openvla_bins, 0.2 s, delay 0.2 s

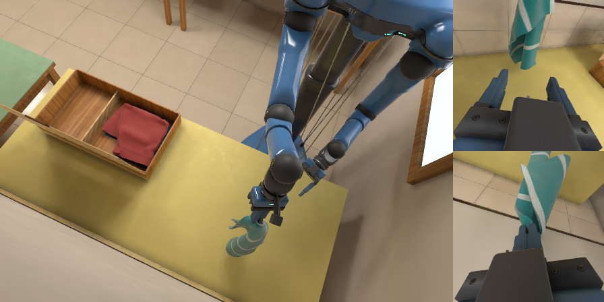R 88 196 837, -25 69 68, 95 5 30, 5. L 275 143 1152, -74 67 2, -65 -73 23, 70. Base. Camera 1403, 9 -38 -92

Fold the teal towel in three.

128 128 128 128 128 128 0 128 128 128 128 128 128 189 128 128 128
